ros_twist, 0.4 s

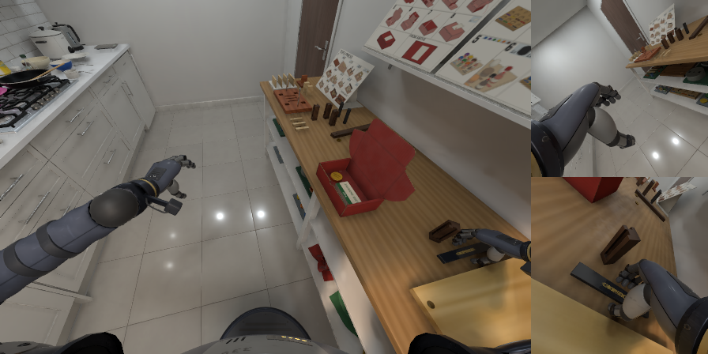R 351 -673 855, 0 0 -100, 97 24 0, 45, tips 15 17 124, 21 77 125, 4 76 125, -13 77 122, -27 79 109. L 498 245 1048, 46 -8 -88, -87 16 -47, 81, tips 15 1 124, 21 -95 125, 4 -94 125, -12 -95 122, -27 -96 107. Base. Head 0 48. Camera 129 0 1472, 67 0 -74, 0 -100 0

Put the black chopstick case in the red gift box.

right_twist: {linear: {x: 0.000, y: 0.000, z: 0.000}, angular: {x: 0.00, y: 0.00, z: 0.00}}
right_gripper: {position: 0.031}
right_thumb: {thumb_x: 0.000, thumb_y: 0.017, thumb_z: 0.000}
right_index: {index_x: 0.000, index_y: -0.022, index_z: 0.000}
right_middle: {middle_x: 0.000, middle_y: -0.022, middle_z: 0.000}
right_ring: {ring_x: 0.000, ring_y: -0.025, ring_z: 0.000}
right_little: {little_x: 0.000, little_y: -0.024, little_z: 0.000}
left_twist: {linear: {x: 0.000, y: 0.000, z: 0.000}, angular: {x: 0.00, y: 0.00, z: 0.00}}
left_gripper: {position: 0.081}
left_thumb: {thumb_x: 0.000, thumb_y: 0.000, thumb_z: 0.000}
left_index: {index_x: 0.000, index_y: 0.000, index_z: 0.000}
left_middle: {middle_x: 0.000, middle_y: 0.000, middle_z: 0.000}
left_ring: {ring_x: 0.000, ring_y: 0.000, ring_z: 0.000}
left_little: {little_x: 0.000, little_y: 0.000, little_z: 0.000}
cmd_vel: {linear: {x: 0.000, y: 0.000}, angular: {z: 0.000}}
head: {pan: 0.00, tilt: 0.00}
